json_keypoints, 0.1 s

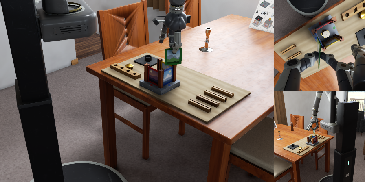R 534 39 226, 2 8 -100, 15 98 8, 0, tips 0 -12 175, 30 98 175, 0 8 178, -30 102 174. Base. Camera -96 -1181 765, 30 82 -49, 94 -35 -1
{"arm": {"points": [531.5, 29.3, 345.4, 532.2, 29.3, 224.9, 535.2, 49.0, 226.6], "thumb": [0.0, -12.2, 175.0], "index": [30.3, 98.0, 175.3], "middle": [0.0, 8.4, 177.7], "ring": [-30.3, 101.7, 174.2]}, "base": [0.0, 0.0, 0.000]}

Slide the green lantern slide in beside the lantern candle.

{"arm": {"points": [506.7, 78.9, 345.0, 506.3, 79.4, 224.6, 503.5, 99.1, 226.3], "thumb": [0.0, -1.3, 170.4], "index": [30.3, 98.2, 175.3], "middle": [0.0, -8.2, 169.3], "ring": [-30.3, 107.6, 169.9]}, "base": [-0.1, 0.0, 0.000]}
